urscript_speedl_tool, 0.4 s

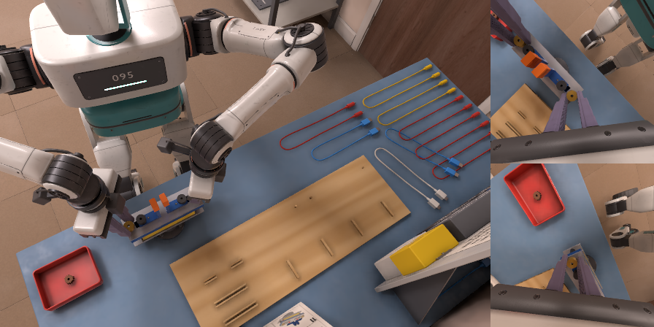R -212 815 246, 16 99 -2, 8 1 100, 23. L -57 814 331, -15 99 2, 8 -1 100, 23. Base. Camera 923, 7 89 45, 100 -8 0

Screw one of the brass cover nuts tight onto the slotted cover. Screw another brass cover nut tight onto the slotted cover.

speedl(in_tool([-0.001, 0.002, 0.000, 0.03, 0.00, 0.32]), a=5) # right
rq_move(180) # right
speedl(in_tool([-0.001, -0.003, 0.000, -0.05, 0.01, 0.30]), a=5) # left
rq_move(197) # left
set_base([0.000, 0.000, 0.000])
